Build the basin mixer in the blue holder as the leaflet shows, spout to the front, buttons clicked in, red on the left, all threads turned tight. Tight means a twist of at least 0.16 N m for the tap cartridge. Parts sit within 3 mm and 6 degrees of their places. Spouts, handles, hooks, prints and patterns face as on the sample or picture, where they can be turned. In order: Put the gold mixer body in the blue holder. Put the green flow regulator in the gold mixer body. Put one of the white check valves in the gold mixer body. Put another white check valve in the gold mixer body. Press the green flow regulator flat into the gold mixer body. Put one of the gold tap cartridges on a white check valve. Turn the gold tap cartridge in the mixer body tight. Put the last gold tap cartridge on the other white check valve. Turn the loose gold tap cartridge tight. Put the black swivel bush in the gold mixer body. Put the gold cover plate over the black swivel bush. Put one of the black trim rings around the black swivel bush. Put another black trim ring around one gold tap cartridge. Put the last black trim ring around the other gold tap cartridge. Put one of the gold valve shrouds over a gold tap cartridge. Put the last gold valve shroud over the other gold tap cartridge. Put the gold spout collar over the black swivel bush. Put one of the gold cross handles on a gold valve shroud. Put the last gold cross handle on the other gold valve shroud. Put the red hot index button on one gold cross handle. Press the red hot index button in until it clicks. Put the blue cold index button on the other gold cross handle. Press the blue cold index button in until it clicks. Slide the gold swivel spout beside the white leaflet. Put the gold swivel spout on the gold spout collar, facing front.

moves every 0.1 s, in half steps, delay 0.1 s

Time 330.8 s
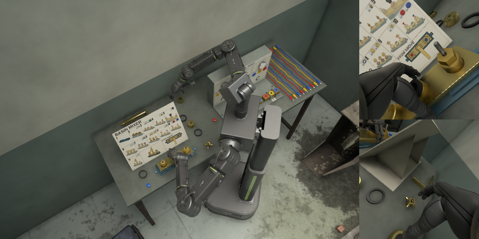C558 R466892533500600500414500450079t512493604i520585605m505585605r492534555l482533550e553825566 L460915429494600498551502414079t512507604i520415605m506415606r492466553l482467548e484855337

Lr500500502l501501502
L503496500
L503480500l500500501
L501460498
L498428493
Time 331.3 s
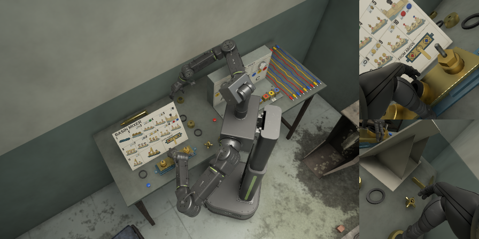C558 R466892533500600500414500450079t512493604i520585605m505585605r492534555l482533550e553825566 L460914429494600498551502414079t512507604i520415605m506415605r492466555l482467550e484854337

L498406483
L491400457501500498500
L482412427501500496500
L472438398502500494500
